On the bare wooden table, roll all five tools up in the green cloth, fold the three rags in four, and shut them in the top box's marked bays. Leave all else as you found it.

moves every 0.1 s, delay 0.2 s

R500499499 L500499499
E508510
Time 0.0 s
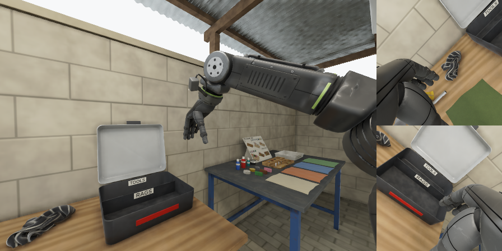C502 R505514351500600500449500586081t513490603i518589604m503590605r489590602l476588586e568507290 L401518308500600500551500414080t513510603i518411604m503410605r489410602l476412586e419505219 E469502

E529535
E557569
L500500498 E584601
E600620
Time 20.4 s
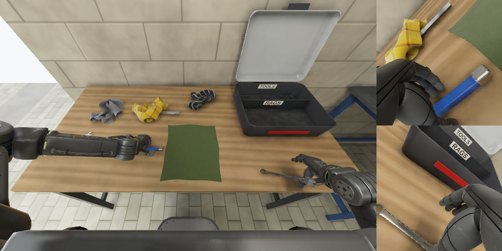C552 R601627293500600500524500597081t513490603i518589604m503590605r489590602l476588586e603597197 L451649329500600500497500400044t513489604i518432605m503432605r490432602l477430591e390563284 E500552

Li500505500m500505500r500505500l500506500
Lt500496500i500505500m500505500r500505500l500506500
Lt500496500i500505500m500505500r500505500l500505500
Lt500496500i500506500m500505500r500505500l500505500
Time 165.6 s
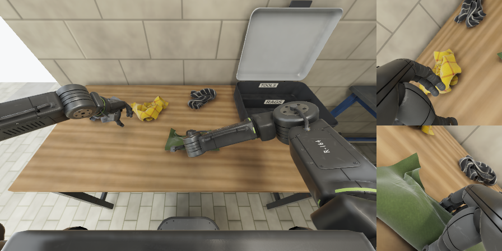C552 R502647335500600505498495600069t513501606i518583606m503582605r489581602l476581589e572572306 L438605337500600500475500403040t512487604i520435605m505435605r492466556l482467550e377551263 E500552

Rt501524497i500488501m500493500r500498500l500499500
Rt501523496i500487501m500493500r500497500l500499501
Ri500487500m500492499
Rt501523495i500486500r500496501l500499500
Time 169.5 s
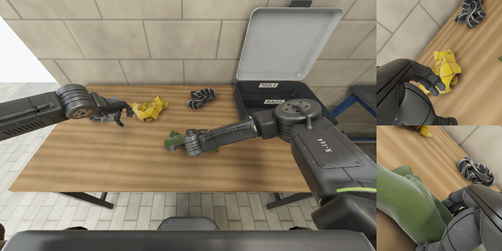C552 R502645335500600506498494600051t517508605i517573606m503572605r490572602l477569592e572570306 L438605337500600500475500403040t512487604i520435605m505435605r492466556l482467550e377551263 E500552

R501488499
R500488499
R500488499l500498500e499491502
R500489499e498488503
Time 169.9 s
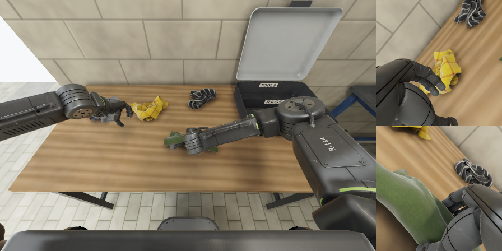C552 R502642335500600505498495600051t517509605i517573606m503572605r490572602l477569592e573568306 L438605337500600500475500403040t512487604i520435605m505435605r492466556l482467550e377551263 E500552

R501491499e496485504
R501493499l500498500e496485504
R501495499
hold
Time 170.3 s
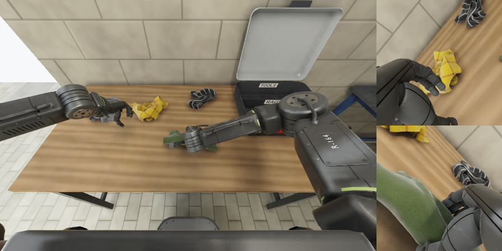C552 R502639335500600506498494600051t517509605i517573606m503572605r490572602l477569592e572565307 L438605337500600500475500403040t512487604i520435605m505435605r492466556l482467550e377550263 E500552

Rl500497500
hold
Ri500481497
Rl500497500
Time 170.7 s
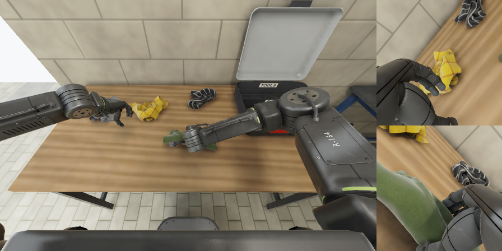C552 R502638335500600505498495600051t517509605i517573606m503572605r490572602l477568591e572563308 L438605337500600500475500403040t512487604i520435605m505435605r492466556l482467550e377550263 E500552

hold
Rt499535491m501487498
Rl500497500
hold
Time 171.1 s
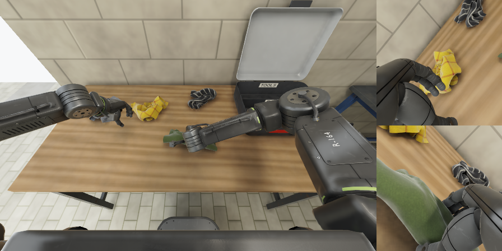C552 R502638335500600505498495600051t517508605i517572605m503572605r490572602l477567591e572563308 L438605337500600500475500403040t512487604i520435605m505435605r492466556l482467550e377551263 E500552

hold
hold
Rl500499500
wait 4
Ri500480498l500498501
hold
Rl500497500 L502501497501501500500
Rl500499500 L504504494503503499500
L508509489505506498500
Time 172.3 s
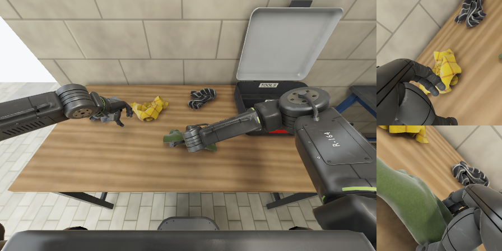C552 R502638335500600505498495600051t517509605i517573605m503572605r490572602l477566592e572563308 L438605337500600500475500403040t512487604i520435605m505435605r492466556l482467550e377551263 E500552

Rl500498500 L512514483508509498500
Rl500498500 L515519478510512497500
L517521476511514496500
Rl500498500 L518522475511515495500
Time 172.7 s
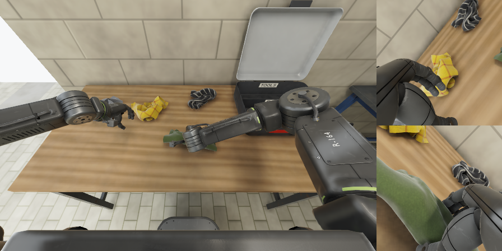C552 R502638335500600505498495600051t517509605i517573605m503572605r490572602l477566592e572563308 L440608335501600504470505405040t512487604i520435605m505435605r492466556l482467550e376552261 E500552

L518523475511515494500
L518523475511515493500
L518523475511515493500
L517523475511515493500
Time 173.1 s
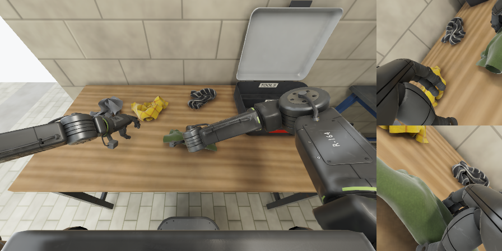C552 R502638335500600505498495600051t517509605i517573605m503572605r490572602l477566592e572563308 L445615328508598516456518412040t512487604i520435605m505435605r492466556l482467550e375555255 E500552

L518523475510515493500
L517523475510515492500
L517524475509515492500
L516522476508515492500
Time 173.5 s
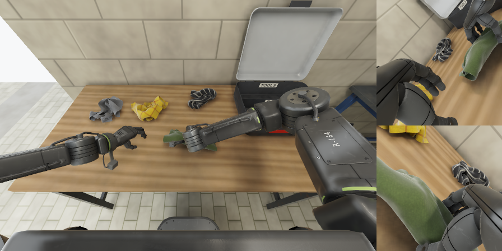C552 R502638335500600505498495600051t517509605i517573605m503572605r490572602l477566592e572563308 L451622321518595526444532423040t512487604i520435605m505435605r492466556l482467550e374559251 E500552

L514519479507513493500
L510514484505509495500
L506509490
hold
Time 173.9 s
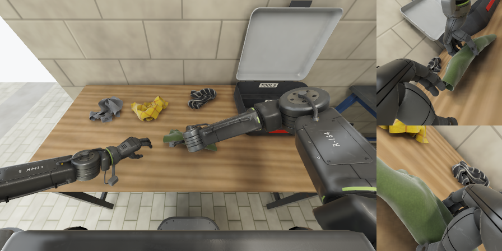C552 R502638335500600505498495600051t517509605i517573605m503572605r490572602l477566592e572563308 L456629314531590531436544437040t512487604i520435605m505435605r492466556l482467550e374565248 E500552

hold
hold
hold
R501500499
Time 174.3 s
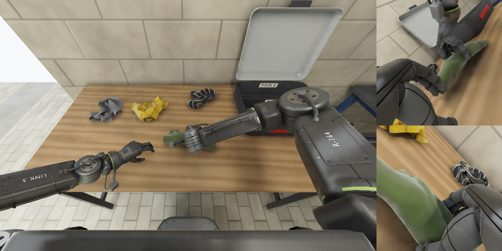C552 R502638335500600505498495600051t517509605i517573605m503572605r490572602l477566592e572563308 L458631312535588532435547440040t512487604i520435605m505435605r492466556l482467550e374568247 E500552

R501502499
R501505499
R501507499
R501508499
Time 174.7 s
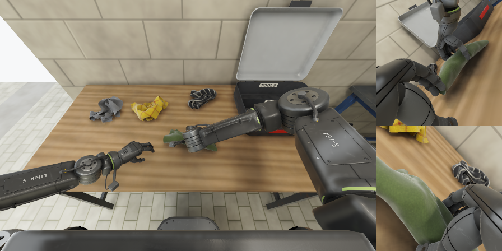C552 R502639335500600506498494600051t517509605i517573605m503572605r490572602l477566592e572563308 L458631312535588532435547440040t512487604i520435605m505435605r492466556l482467550e374568247 E500552

R501508500
R501507501
R501506502
R501505504
